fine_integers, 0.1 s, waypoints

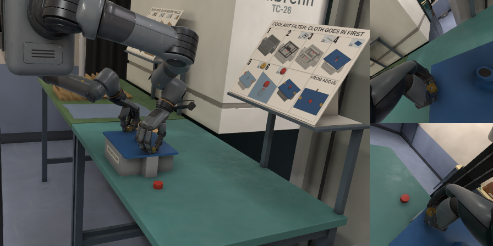R 413 -49 905, 1 -1 -100, -94 -34 0, 20, tips 17 28 123, 25 63 124, 6 67 125, -14 61 121. L 410 189 902, 0 0 -100, -92 -39 0, 20, tips 16 -28 123, 25 -65 124, 6 -65 125, -14 -58 121. Base. Camera -104 -1200 1366, 46 84 -28, 89 -45 10
41306,-4869,90484,25644,-17992,208,2034,1662,2825,12298,2502,6346,12400,560,6671,12451,-1381,6082,12123,41003,18944,90236,26148,-17396,42,2018,1565,-2818,12293,2514,-6490,12445,560,-6482,12486,-1357,-5815,12094,0,0,0

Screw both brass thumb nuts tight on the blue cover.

41290,-4731,90477,16700,-26567,170,488,2081,6050,11097,2402,4652,11800,560,5571,12051,-1388,6064,12124,41093,18908,90222,17697,-26010,78,613,2024,-5978,11004,2322,-4572,11760,560,-5210,11991,-1374,-5803,12096,-1,2,-1
